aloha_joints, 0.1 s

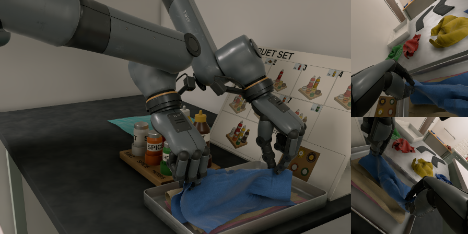R joints 76 22 -85 72 -127 81 -72, 561 30 65, -9 8 -99, 80 -58 -12, 0, tips 16 42 122, 24 54 123, 6 45 63, -14 43 56. L joints 97 33 -137 75 70 -11 73, 715 128 82, -4 5 -100, -95 30 5, 0, tips 16 -39 123, 24 -54 124, 6 -45 63, -14 -43 56. Torso joints 708. Base. Camera 749 -626 390, -29 91 -28, 95 31 1
[1.688, 0.584, -2.391, 1.303, 1.223, -0.201, 1.275, 0.00, 0.016, -0.039, 0.123, 0.024, -0.054, 0.124, 0.006, -0.045, 0.063, -0.014, -0.043, 0.056, 1.325, 0.391, -1.482, 1.255, -2.223, 1.409, -1.257, 0.00, 0.016, 0.042, 0.122, 0.024, 0.054, 0.123, 0.006, 0.045, 0.063, -0.014, 0.043, 0.056, 0.708, 0.000, 0.000, 0.000]

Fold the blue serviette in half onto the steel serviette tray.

[1.661, 0.611, -2.334, 1.308, 1.187, -0.251, 1.291, 0.00, 0.018, -0.046, 0.121, 0.024, -0.048, 0.121, 0.006, -0.044, 0.064, -0.013, -0.042, 0.057, 1.325, 0.387, -1.482, 1.249, -2.224, 1.407, -1.258, 0.00, 0.019, 0.056, 0.116, 0.023, 0.040, 0.117, 0.006, 0.045, 0.063, -0.013, 0.043, 0.056, 0.709, 0.000, 0.000, 0.000]
